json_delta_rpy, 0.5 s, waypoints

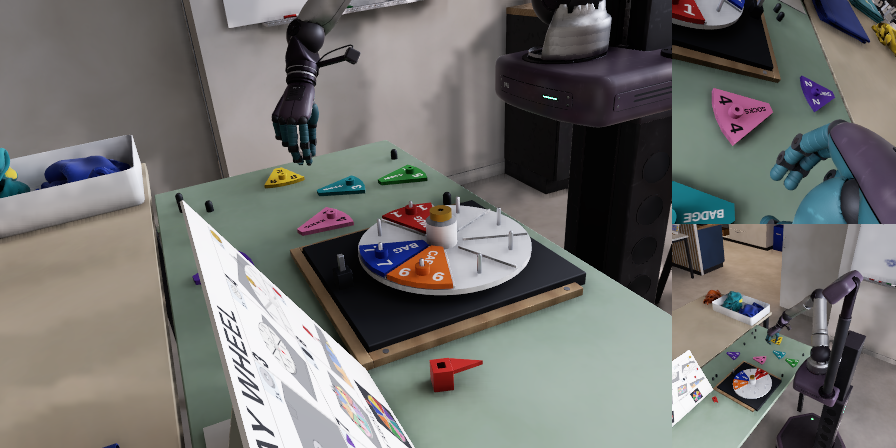R 501 -193 90, 1 -1 -100, 59 80 -1, 30, tips 15 25 124, 24 69 125, 6 69 125, -10 40 66, -21 39 60. Base. Camera 758 813 448, -25 -86 -45, -93 34 -12

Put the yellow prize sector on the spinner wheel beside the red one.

{"arm": {"position": {"x": 34.6, "y": -114.4, "z": -37.3}, "rotation": {"roll": 0.6, "pitch": 0.5, "yaw": -18.4}, "thumb": {"thumb_x": 0.0, "thumb_y": -0.7, "thumb_z": 0.0}, "index": {"index_x": 0.0, "index_y": -0.1, "index_z": 0.0}, "middle": {"middle_x": 0.2, "middle_y": 0.7, "middle_z": 0.0}, "ring": {"ring_x": -0.1, "ring_y": -0.3, "ring_z": -0.5}, "little": {"little_x": -0.4, "little_y": -0.8, "little_z": -0.5}}, "base": {"forward": -0.4, "left": -0.5, "turn_left": 0.0}}
